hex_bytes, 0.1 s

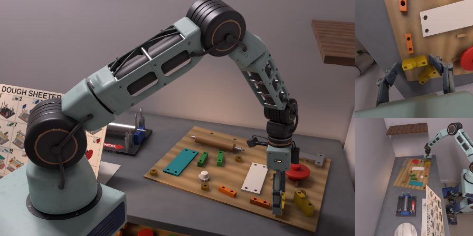R 311 659 836, 12 99 -5, 35 0 94, 97. Base. Camera 1509, 1 44 90, 100 -2 0

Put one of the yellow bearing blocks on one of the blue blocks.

800800800800800800971800800800
